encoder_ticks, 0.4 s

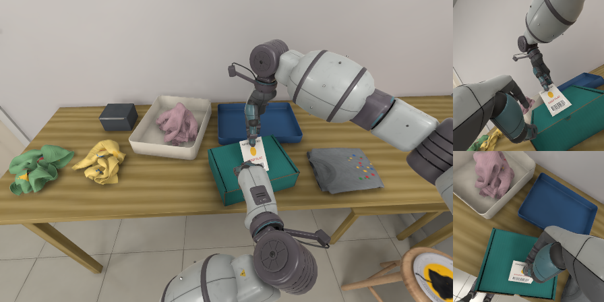R joints 91 36 -66 88 76 -101 55, 709 -132 952, -67 10 -74, 74 -7 -67, 0, tips 21 50 153, 25 66 154, 8 56 78. L joints 41 9 -65 128 -55 -97 55, 541 -85 953, 62 14 -77, -75 -16 -64, 26, tips 21 -26 153, 22 -91 154, 9 -54 93. Torso joints 472. Base. Head -5 46. Camera 201 -7 1435, 70 -6 -72, -8 -100 0
3085,2454,1300,3050,2918,897,2670,0,21,50,153,25,66,154,8,56,78,2509,2151,1313,3508,1417,941,2676,26,21,-26,153,22,-91,154,9,-54,93,472,0,0,2048,1995,2568

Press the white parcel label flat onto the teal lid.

3074,2438,1292,3013,2900,920,2649,1,22,58,150,27,59,152,8,55,79,2547,2094,1341,3402,1452,970,2700,18,21,-32,153,22,-84,154,9,-55,93,472,0,0,2048,1996,2569
